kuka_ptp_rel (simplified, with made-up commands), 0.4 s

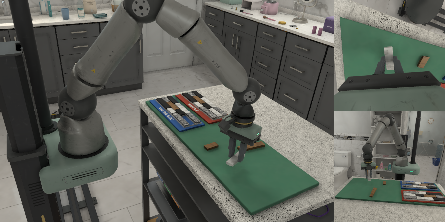R joints 44 31 13 105 -10 45 -47, 461 -276 69, 0 0 -100, -38 93 0, 22. Torso joints 523. Base. Camera -64 -863 643, 38 79 -49, 91 -42 2

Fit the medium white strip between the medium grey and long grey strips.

PTP_REL {A1 -3.64, A2 -4.42, A3 5.14, A4 7.94, A5 -2.01, A6 -2.91, A7 -6.12}
GRIP(0.0)
